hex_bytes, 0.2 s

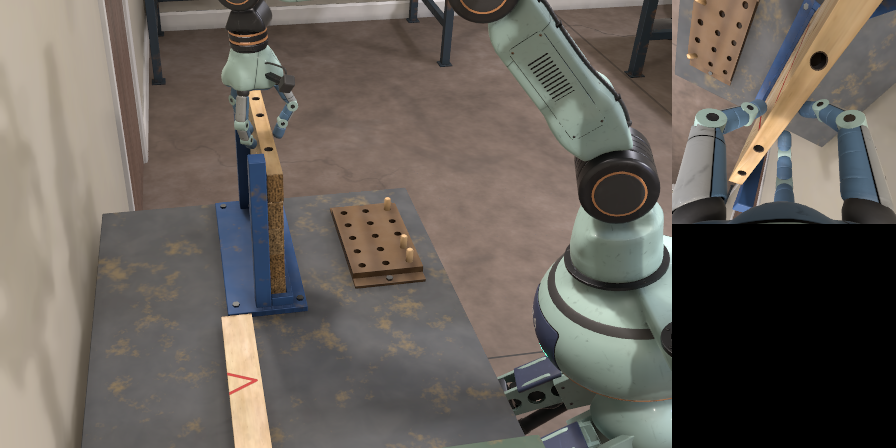R -119 630 1206, 5 100 1, -98 5 -19, 41, tips 0 -31 146, 23 14 146, -23 14 146. Base. Camera 876, 1 56 83, 100 -1 0

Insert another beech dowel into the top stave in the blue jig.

8008007FA800800800B1180080080080E8018097F0803807800800800
